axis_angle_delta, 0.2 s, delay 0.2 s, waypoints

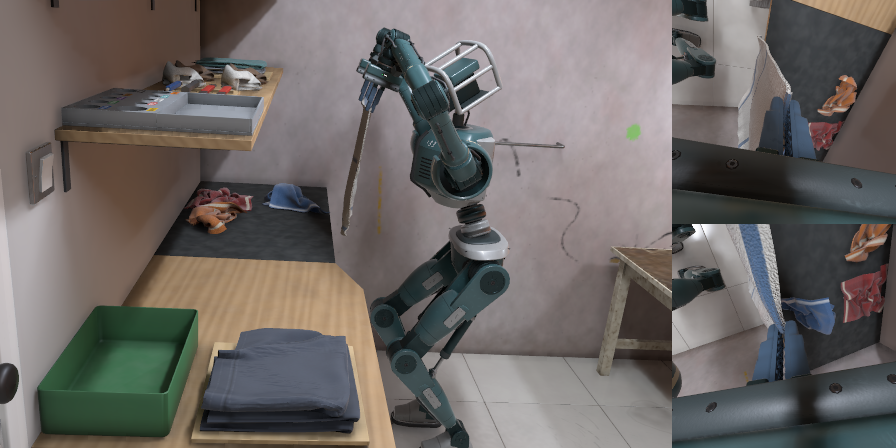R 333 -118 1259, 31 0 -95, 95 2 31, 4. L 331 122 1260, 31 0 -95, 95 2 31, 4. Base. Camera 525 2069 1516, -6 -95 -31, -100 4 6

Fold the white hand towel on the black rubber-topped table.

right position: 0.1 0.0 0.0; rotation: 0.09 0.50 -0.86 0.2; gripper: 0.0
left position: 0.1 0.1 -0.1; rotation: 0.13 0.47 -0.87 0.1; gripper: 0.0
base: -2.3 -1.6 0.1
